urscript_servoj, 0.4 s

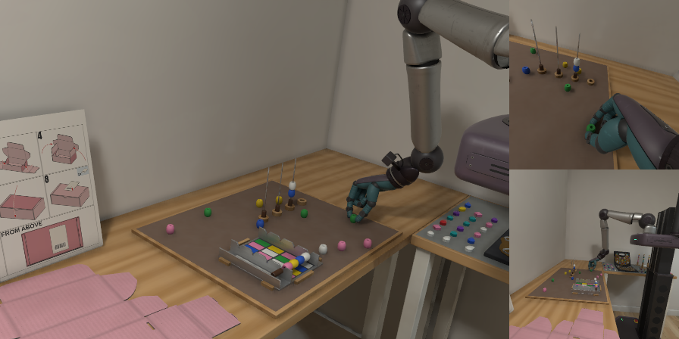R joints 19 81 -15 102 -47 -55 47, 468 -123 30, 7 37 -93, 98 -17 0, 5, tips 15 32 124, 16 60 125, 6 44 72, -10 40 64, -22 39 58. Torso joints 882. Base. Camera -160 971 593, 63 -69 -35, -71 -69 9
servoj([0.3356, 1.4091, -0.2687, 1.7811, -0.8208, -0.9514, 0.8132])
rq_move(242)
set_thumb([0.015, 0.032, 0.124])
set_index([0.016, 0.060, 0.125])
set_middle([0.006, 0.044, 0.072])
set_ring([-0.010, 0.040, 0.064])
set_little([-0.022, 0.039, 0.058])
set_torso([0.882])
set_base([0.000, 0.000, 0.0000])

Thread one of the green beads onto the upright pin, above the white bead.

servoj([0.3186, 1.3248, -0.2701, 1.8310, -0.8440, -0.9249, 0.8430])
rq_move(255)
set_thumb([0.016, 0.047, 0.119])
set_index([0.018, 0.045, 0.120])
set_middle([0.006, 0.044, 0.068])
set_ring([-0.010, 0.040, 0.060])
set_little([-0.020, 0.040, 0.055])
